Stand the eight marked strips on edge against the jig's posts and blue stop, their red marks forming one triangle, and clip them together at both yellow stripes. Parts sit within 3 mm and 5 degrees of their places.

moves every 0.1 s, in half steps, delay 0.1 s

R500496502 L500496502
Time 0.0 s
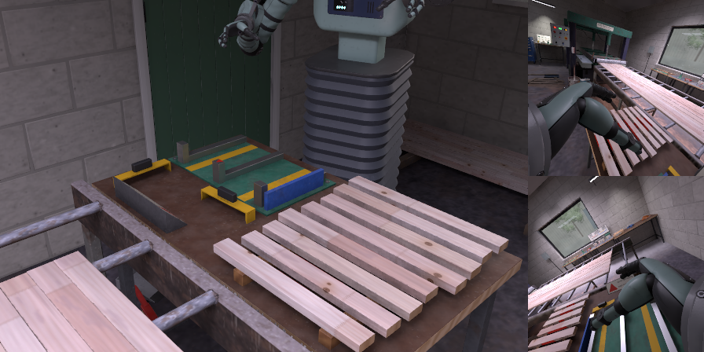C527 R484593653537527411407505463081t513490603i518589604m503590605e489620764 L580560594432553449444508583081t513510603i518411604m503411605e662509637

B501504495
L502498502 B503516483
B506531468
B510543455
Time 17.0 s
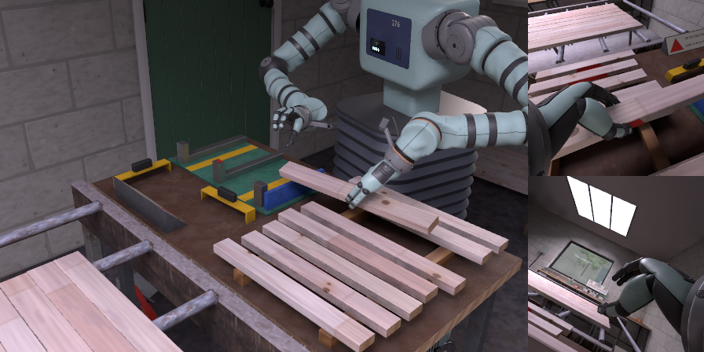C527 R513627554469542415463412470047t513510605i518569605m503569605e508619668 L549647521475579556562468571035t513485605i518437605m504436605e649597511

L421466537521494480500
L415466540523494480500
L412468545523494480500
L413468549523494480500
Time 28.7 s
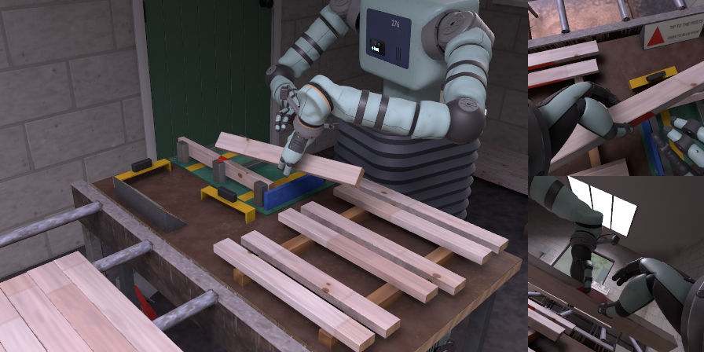C527 R515628554470542414463412469047t512510604i518569605m504569605e514626670 L516636539500565576542431559035t515486605i519438605m504438605e600599509

hold
hold
hold
R497504494t500502500i500498500m500498500
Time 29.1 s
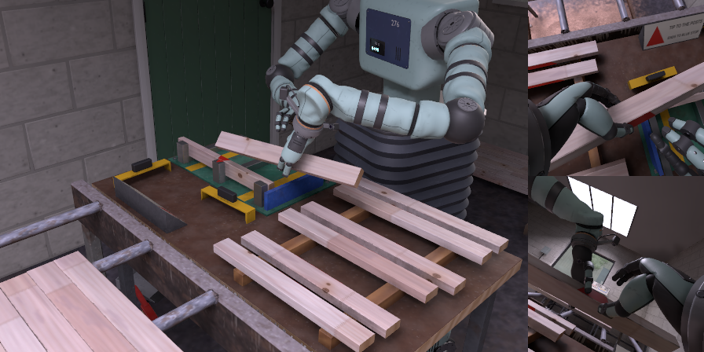C527 R514628554470542414463412469047t512510604i518569605m504569605e514626670 L516636539500565576542431559035t515486605i519438605m504438605e600599509

R493512485498500498500t500508500i500492500m500492500
R492518475496498499500t500512500i500488500m500488500
R489522471t500512500i500488500m500488500
R490520475498498500500t500511500i500489500m500489500
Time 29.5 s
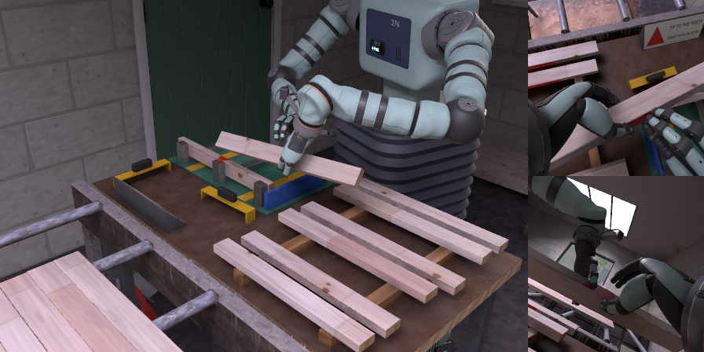C527 R512633548471541413463412471024t513521604i518557605m504557606e516627665 L516636539500565576542431559035t515486605i519438605m504438605e600599509

R493514485t500506500i500495500m500494500 Lt502459483
R499506494i500496500m500496500
Rt501512496i500491497m500495497
R500496502t503527489i499482493m500491495
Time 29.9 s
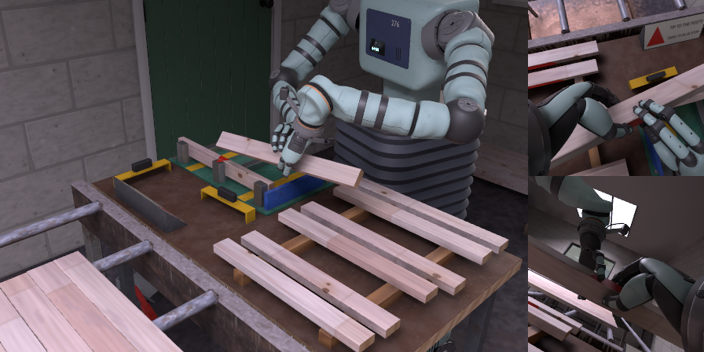C527 R511634546472541413463412471018t513524605i518554606m504554606e517627663 L516636539500565576542431559035t513486605i519438605m504437605e600599509

R500496502498500498500t505535481i499477488m500487493
Ri499477489
Rt505536481i499475488m500486494
hold
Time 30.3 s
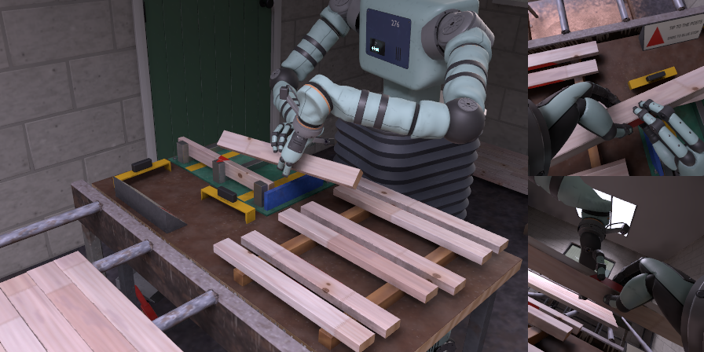C527 R511635546472540413462412471015t512526604i517553605m503553605e517627663 L516636539500565576542431559035t513486605i519438605m504437605e600599509

Rt505534482m501486494
Rt504531485i499479491m502488495 Lt503468490i498521494m500511497
R499496504t503527488i499482493m502490496 L501496504t501489498i499507499m500504499
Rt503524490i499484493m501491496 Lt500501500i500499500m500499500
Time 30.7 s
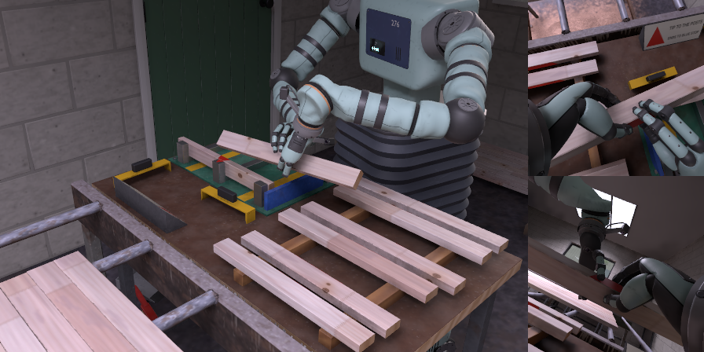C527 R511634546472540413462412471015t512525604i517553605m504553605e517627663 L516636539499565576542431559036t513486605i519438605m504437605e600599509

R499496504t503522491i500485494 L499498504t500501500m500499500
R497496507t502521493i499486495m500491497 L498494502t500501500i500498500m500498500
R486498514t502520493m500492497 L498482490t500501500i500498500m500498500
R472500527500502500500t502522492e481490521 L502474473498500500500t500505499i500495500m500495500
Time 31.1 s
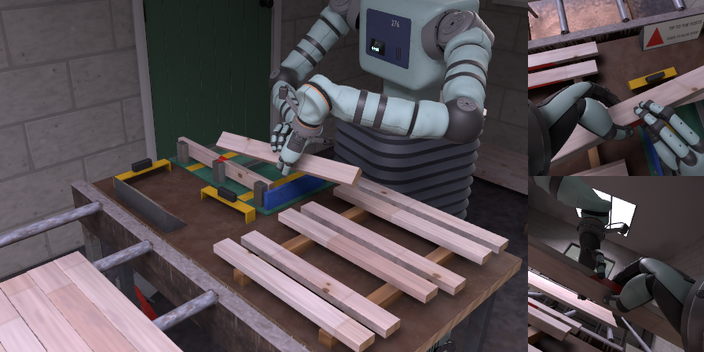C527 R509635548472540413462412472015t512524604i518551605m504552605e516627664 L515634537500565576542431559042t513489605i519435605m504434605e599598509

R461502547505502495500t502522492i500488495m500494497 L522478464493500507500t500507499i499491500m500491500
R454504562511502490500t503521492i499489496 L548490462490502514500t500505500i499494500m500494500
R459506570514502486500 L576506467485504519500t500501500i499498500m500498500
R469508568517502483500t504524491i499488496m500493498e470474564 L593522474481504521500m500502500
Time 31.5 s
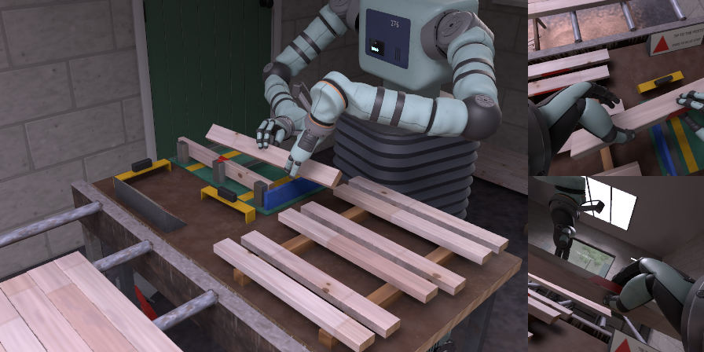C527 R499637562475550417454418464015t512524604i517551605m504552605e510624677 L527634529493571570550442564053t513494604i518428606m504428605e613597505

R473508567521504482500t504526489i500486494m500492497e469464558 L594528482481504521500t500498500
R473508567521504480500t504528489i500484494e471462556 L587526490483504519500e609504510
R471510568521504478500t504527489i499485494e473458555 L582526494485504517500e602500517
R469512568523504478500t504526489e472452553 L577524499486504514500e595494521
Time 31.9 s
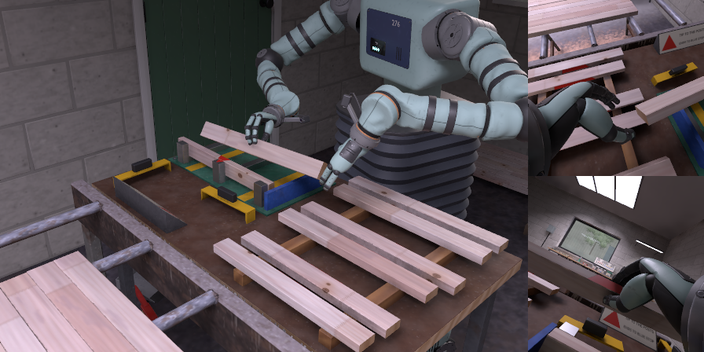C527 R494640575481565426443431455015t512524604i518551605m504552605e504616690 L544640526484578561559457569051t513493604i518429606m504429605e639597507

R471510570523504478500t504524491i499486495e474444551 L573522502488504514500e589490526
R471510572523504478500 L572522504488504514500e584492531
R469510572525504480500t503523491i500487495m500493497 L572520506488504512500e581496537
R469510572525504478500t503522492i499488495m500493498 L570520509488502512500e582498543
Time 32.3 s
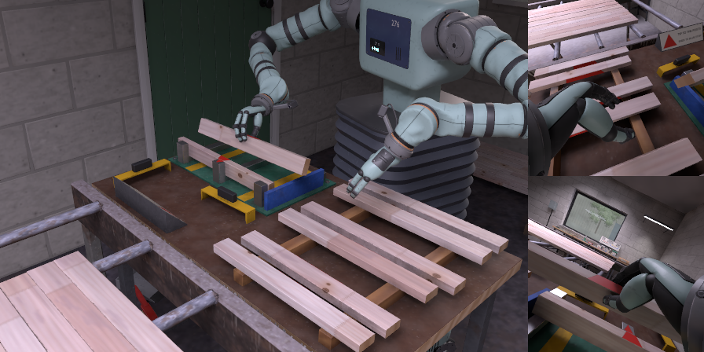C527 R487644592492581442431453445015t512524604i518552605m504552605e499602701 L561645526476581553565473571051t513492604i518429606m504430605e659595514

R469510572523504478500t503521493i499489496m500494498 L573522512488502514500e582502553
R471516570523504478500t503520493 L578524515490502514500e584506565
R472524563521502480500 L584524518488502514500e588504581
R475532557518502485500t503519493i499489496 L589526522486504514500e586498591
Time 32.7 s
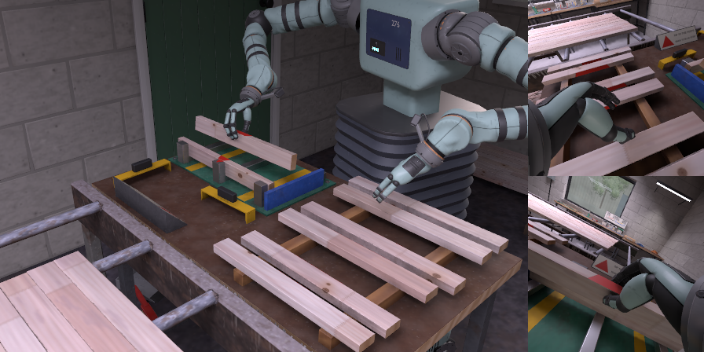C527 R482649606503589454424472441015t512524604i518552605m504552605e497589708 L575650528469583547568485571051t513492604i518429606m504430605e678595529

R484536539512502490500 L587526524486504514500e576486589
R495532521t503521493i499488496 L583524525488502514500
R497518509t503522492i500487495m500493497 L575520522490502512500
Rt503523491 L566520517489502510500
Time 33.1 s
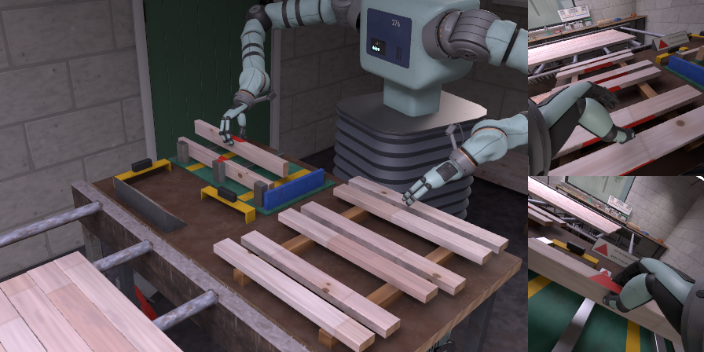C527 R480656611507591459423479440015t513524604i518552605m504552605e497589710 L595656533460583539571501571051t513492604i518429606m504430605e693590546

L547526514493502509500
L530528509497502505500
L515516504
L504504501500500500500
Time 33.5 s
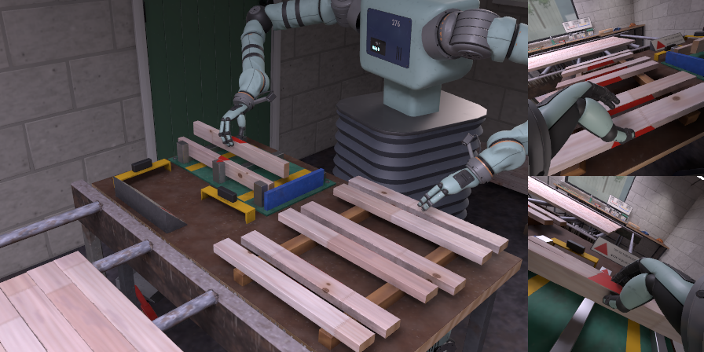C527 R480656611507591459423479440015t513524604i519552605m504552605e497589710 L600661535458583537571505570051t513492604i518429606m504430605e695586549

hold
L500496502
R502498502
R501506496 L501502504
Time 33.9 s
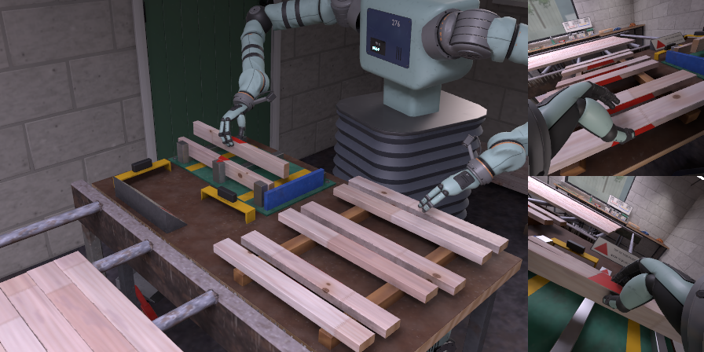C527 R480656611507591459423479440015t513524604i519552605m504552605e497589710 L600661535458583537571505570051t513492604i518429606m504430605e695586549

R501516492500502498500 L499510506
R500522490498502498500 L497512507
R500522490 L499510504
R505520491 L501510504
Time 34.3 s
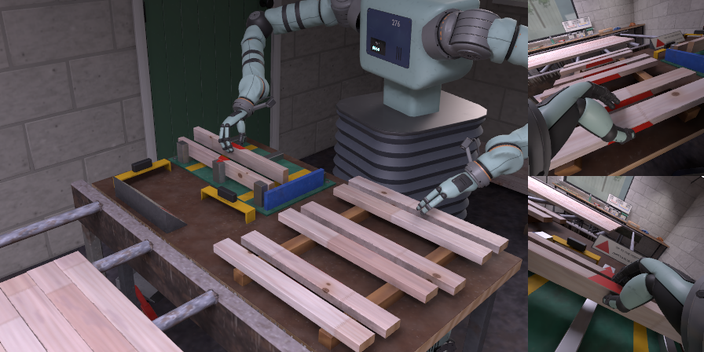C527 R480662608507590458422479441015t513524604i519552605m504552605e498594707 L600664536458583537571505570051t513492604i518429606m504430605e694589550

R507518493 L501510504
R509514492 L500508502
R509508492 L500506502
R508502497
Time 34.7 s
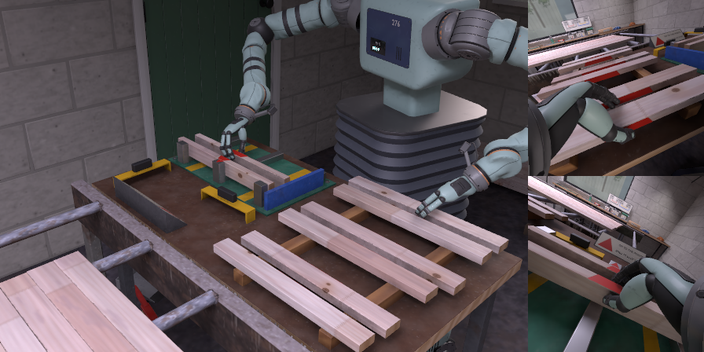C527 R481665607507590458422479441015t512525604i519552605m504552605e498598705 L600667536458583537571505570050t513492604i518429606m504430605e694591550

Lm499499500
hold
R504498497t505523491i498485494m500492497
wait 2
L502498500
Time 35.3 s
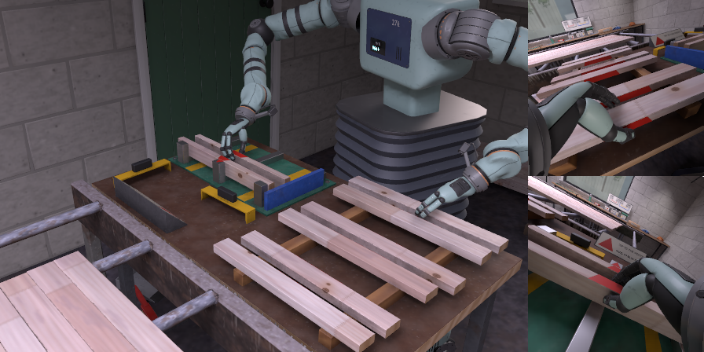C527 R481665607507590458422479441015t512525604i517552605m504553605e498598705 L600667536458583537571505570051t513492604i518429606m503429605e694592550

Rt505524490
L502498500
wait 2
R504498499t504519494i500488496m500494498 L502504502t500496500i500502500m500503500
R504496499498500500500t501507498i500496499m500498499 L502508502t500494500i500504500m500505500
R504496499495502507500t500499500i500501500m500501500 Li500505500
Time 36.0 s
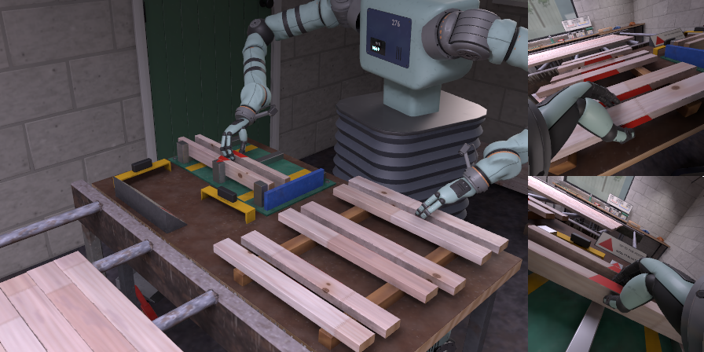C527 R481665607506590457422478442016t512524604i517552605m503553605e499598705 L600668536458583537571505570044t513489604i518431606m503432605e694592550

R506494499492506513500t500499500i500501500m500501500 Lt500495500i500505500m500505500
R508490501489508522500t501499500i500502500m500502500 Lt500496500i500505500m501500500
R509488503487510529500t501498500i500502500m500502500e534552519 L502498502t499500500i500505500m500499500
R507488503485510531500t501495500i500506500m500506500e537556516 Lt500494499i499505499m500502499
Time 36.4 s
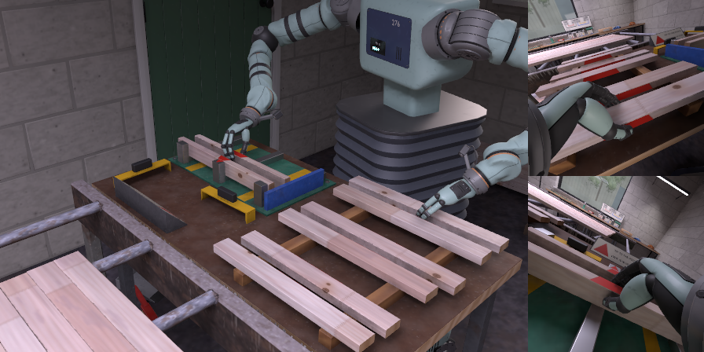C527 R481664606491587451423462448021t512522604i517555605m503555605e504607709 L600668536458583537571505570040t513487604i518435606m504433605e694592550

R504490501485510531500t501489500i500513500m500513500e536554512 Lt501478495i499515497m500509498
R499492496487508522500t501488500i500515500m500513500 Lt503463488i499523493m500514497
R492494487492506513500t500491500i500510500 Lt504461484i499526491m500513496
R485498480t500496500i500504500 Lt504460484i499528491m500515496
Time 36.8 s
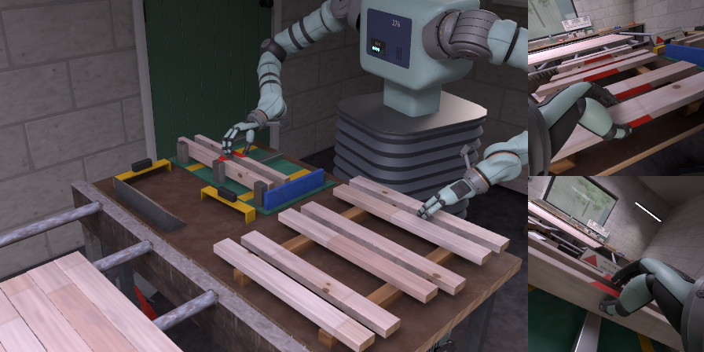C527 R480662605474579445428446456046t513511604i517569605m503568606e509616709 L600668536458583537571505570036t513484604i518436605m503436605e694592550

R482498475
R484496476
R488496478 L502494502
R491498481 L502478502
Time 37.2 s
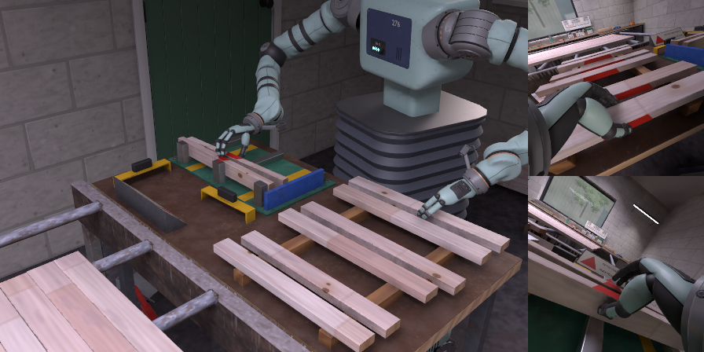C527 R477662600473579445428445457049t512508604i517570605m503570606e508617704 L600668536458583537571505570035t513484604i517437605m503436605e694592550

R497498484 L496458499
R508494499t501502501 L477446486504500497500
R514488514e498492512 L458446468509498492500
R512474520t501501500 L435460452512496490500
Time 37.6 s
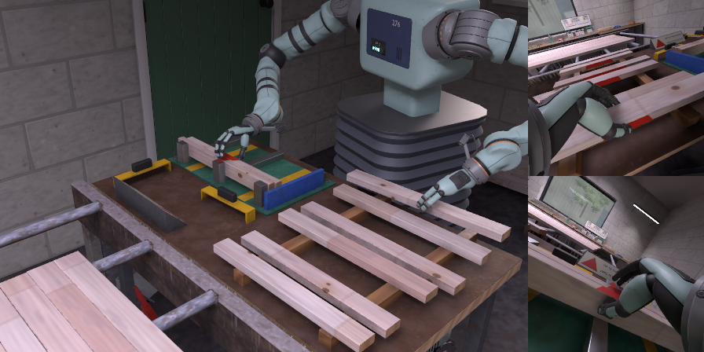C527 R478661599473579445428445457047t513509605i517570605m503570606e508617704 L595658533460583540571501570035t512485605i517437605m503436605e693588546

R505458519 L419474440516496487500
R488450524 L411478442518494485500
R471450531501498496500 L409476450517494483500
R456468538501498494500e483446529 L411474466515494483500
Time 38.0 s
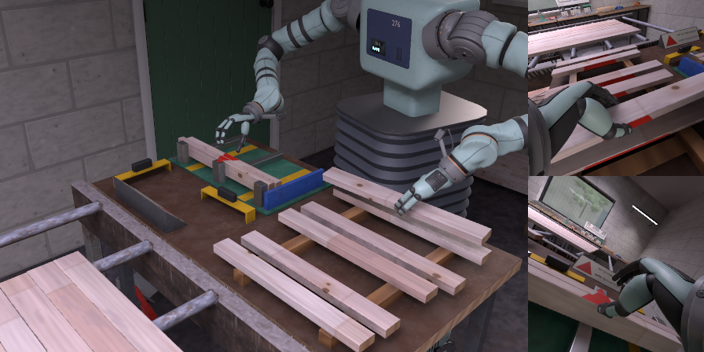C527 R475652604474580445428447456047t513510604i517570605m503570606e505609710 L577654520468581549568483572035t512485605i517437605m503436605e676590525

R446484541501498494500e486452525 L419474479514496486500
R442494544501496492500e491460522 L423474490514496488500
R440498544503496491500 L425474498514496488500
R440498542503498491500 L424472509514496486500
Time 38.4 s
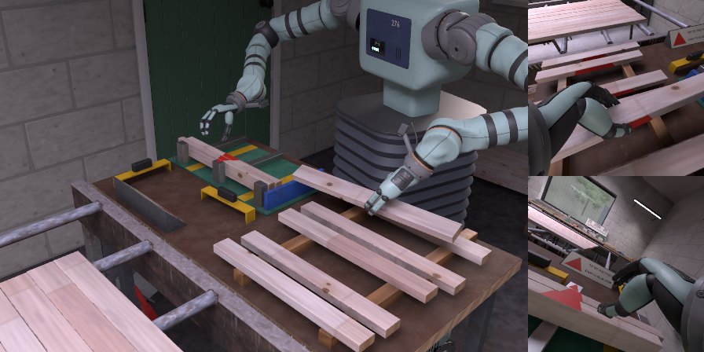C527 R463650613480582446426451454047t513510604i517570605m503570606e503599715 L559650518476578558562467571035t512485604i517437605m503436605e657591512

R440500540503498491500 L424472517516494485500
R440500542503498493500 L419470528516494485500
R440498542501498494500 L414468541518496485500
R440500542501498492500 L411466549518496485500
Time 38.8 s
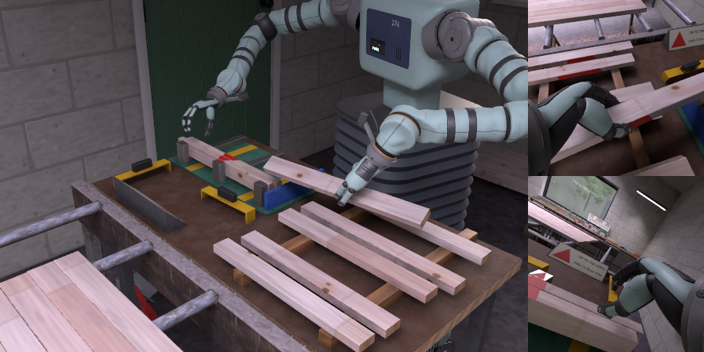C527 R448651623487584447424457451047t513510604i517570605m503570606e502595717 L539643525484571568553448567035t512485604i517437605m503436605e637596506

R442500540503498491500 L410466554518494485500
R444498540503498493500 L412466553518494485500
R446498539503498493500 L417468550516496485500e392514510
R451498536503498493500 L436474541512496490500e413508512
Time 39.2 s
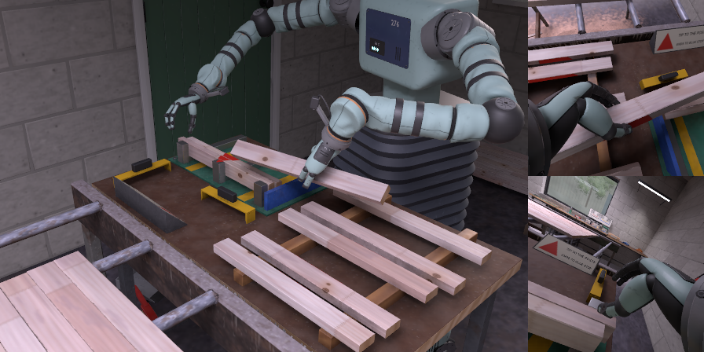C527 R435652631493585448422463449047t513510604i517570605m503570606e500591715 L520637537490564576543434561035t512485604i517437605m503436605e612599506

R457496532501498496500 L456480530509498492500
R469496523502500498500 L480488513506498497500
R480496515502500498500 L496492503
R493496507
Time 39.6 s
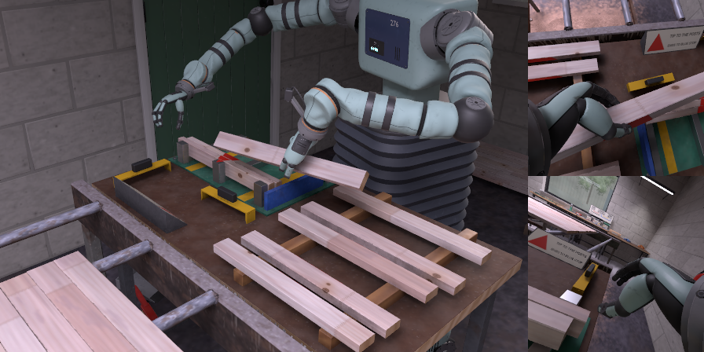C527 R429652636496586449422465448047t513510604i517570605m503570606e499590712 L516636539490561578541431559035t512485604i517437605m503436605e604599508

hold
R502498500
hold
R502500500
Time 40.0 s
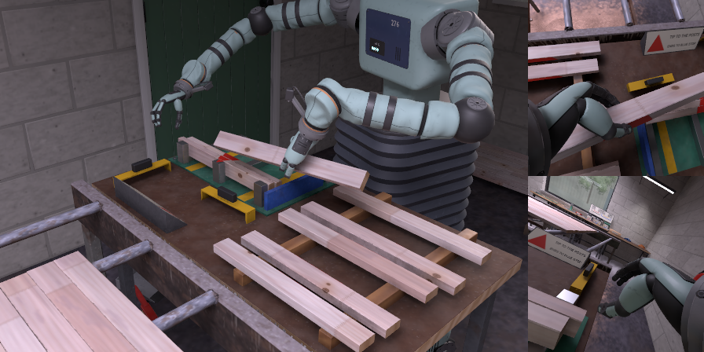C527 R428652636496586449422465448047t513510604i517570605m503570606e498590712 L516636539490561578541431559035t512485604i517437605m503436605e604599508

R504514499
R504528499
R507530495
R509524492
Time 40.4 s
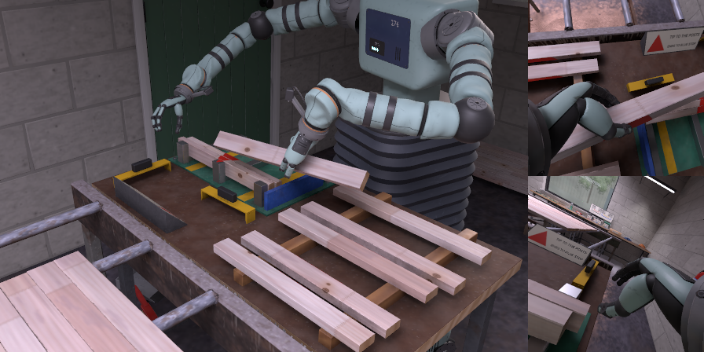C527 R429658635496586449422465448047t513510604i517570605m503570606e499594710 L516636539490561578541431559035t512485604i517437605m503436605e604599508

R512512490
R516500487
R516494487 L502496502
R511494492
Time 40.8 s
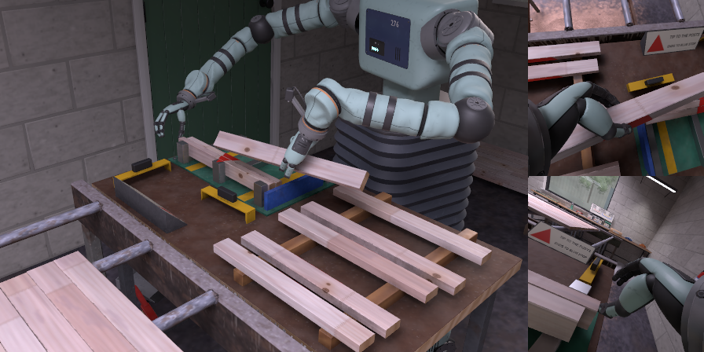C527 R431659633496586449422465448047t513510604i517570605m503570606e499596710 L516636539490561578541431559035t512485604i517437605m503436605e604599508

R500488502t500499500
R491480510
R492472512
R501468506
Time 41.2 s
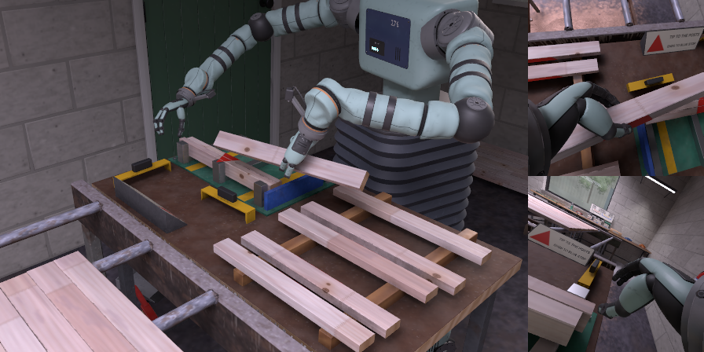C527 R430656634496586449422465448048t513509604i517570605m503570606e499593711 L516636539490561578541431559035t512485604i517437605m503436605e604599508

R517476493500500502500
R539488477499502504500
R559494464497502507500
R575494453495502509500
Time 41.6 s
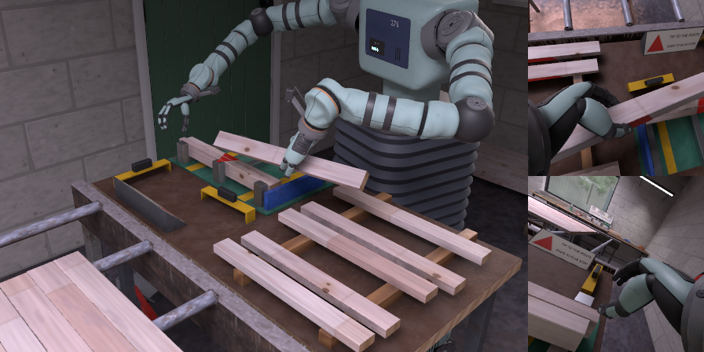C527 R437653629493585449422463449048t513509604i517570605m503570606e500592715 L516636539490561578541431559035t512485604i517437605m503436605e604599508

R585494447496504511500e510520509
R590494444498504511500e506520499
R590494442498502511500e507528493
R588494443496502511500e508538487
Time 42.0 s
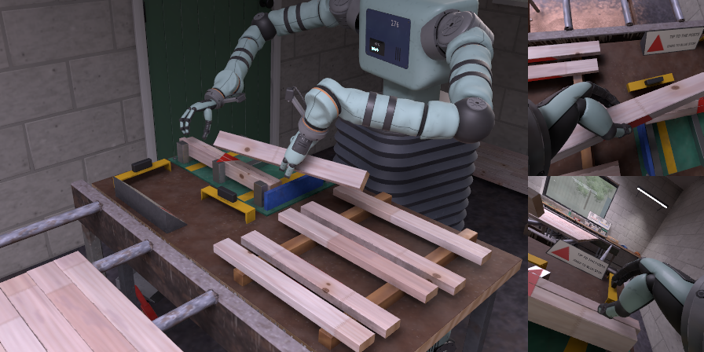C527 R456652617484583447424455452048t513509604i517570605m503570606e502597716 L516636539490561578541431559035t512485604i517437605m503436605e604599508

R588494445496502511500e509544482
R588492445496504511500e508548472
R586492443496502511500e510550464
R586488441494500513500e513554459
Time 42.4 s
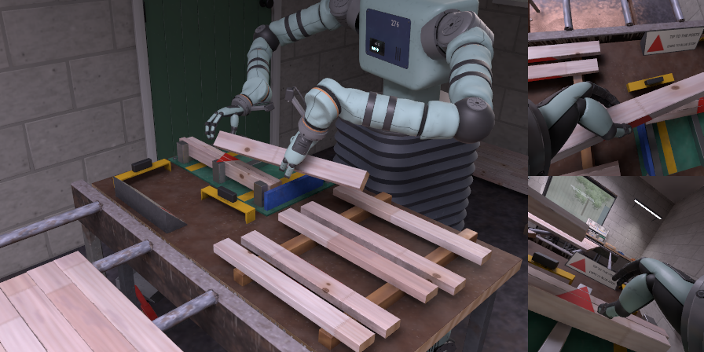C527 R477651602475580445428447456048t513509604i517570605m503570606e504607710 L516636539490561578541431559035t512485604i517437605m503436605e604599508

R577478437490496514500e513550453
R568470434486492514500e510544450
R561462429484490515500e510538448
R557458428482488515500e509532444
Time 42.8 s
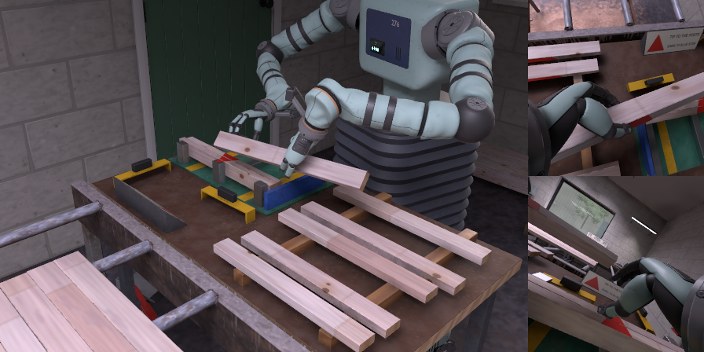C527 R490645589471572437436436458048t513509604i517570605m503570606e507617699 L516636539490561578541431559035t512485604i517437605m503436605e604599508

R555456428481488517500e509528442
R555458428481488517500e510524438
R557460428481486517500e512520435 Lt504460483i500527491
R557460426481486517500e513516433
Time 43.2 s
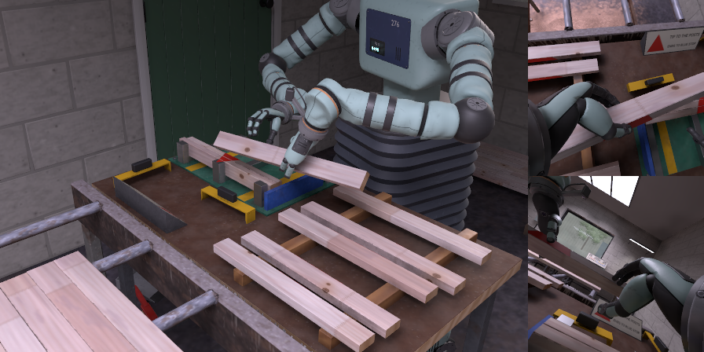C527 R502636572468558425449423462048t513509604i517570605m503570606e509623686 L516636539490561578541431559035t512485604i517437605m503436605e604599508

R555462428482486515500e513514431
R552464435482488515500e513508435
R540472449486490512500
R529480467491492508500
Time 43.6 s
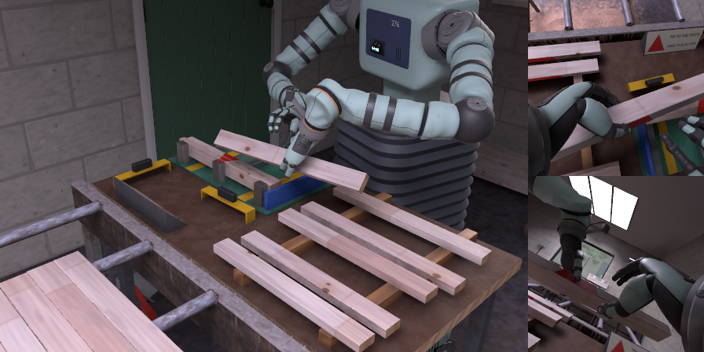C527 R513628556470544415462413469048t513509604i517570605m503570606e512625672 L516636539490561578541431559035t512484604i518437605m503436605e604599508

R516488485494496503500
hold
hold
hold
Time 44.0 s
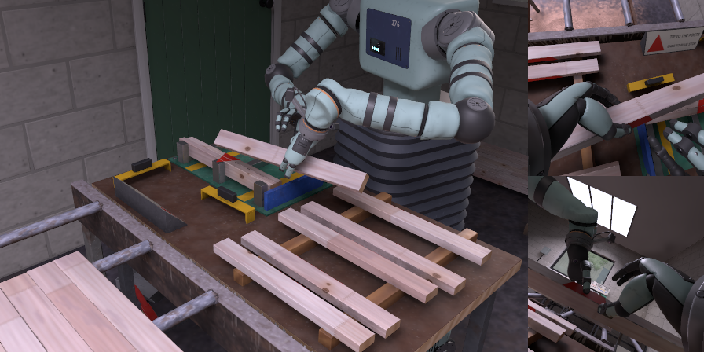C527 R515628554471542414463412470048t513509604i517570605m503570606e513625670 L516636539490561578541431559035t512484604i518437605m503436605e604599508

hold
hold
hold
R501498504
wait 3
R497504494t500506500i500495500m500494500
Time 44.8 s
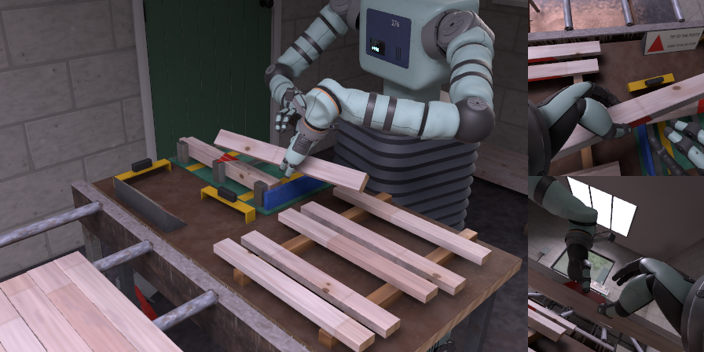C527 R514628554471542414463412470048t513509604i517570605m503570606e513625670 L516636539490561578541431559035t512484604i518437605m503436605e604599508

R495512485498500502500t500511500i500489500m500488500
R494520475t500512500i500488500m500488500
R493524471498502500500t500511500i500488500m500487500
R494522477496502501500t500510500i500494500m500494500
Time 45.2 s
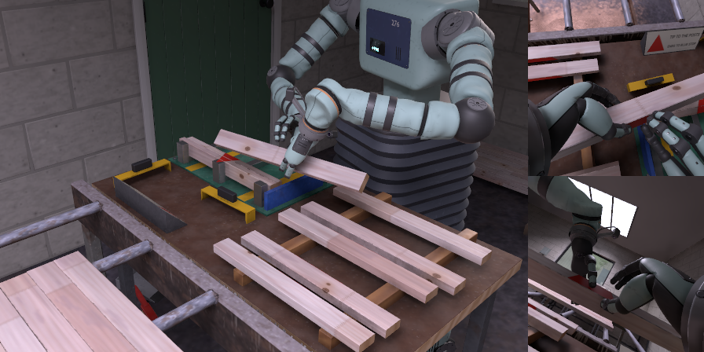C527 R513633549470541414463412471024t513520605i517558606m503557606e516626665 L516636539490561578541431559035t512484604i518437605m503436605e604599508

R497516484t500503500i500494500m500494500
R499506492t500499499i500498499m500498499
Rt501513495i500489496m500493497
Rt503528488i499481492m501489495
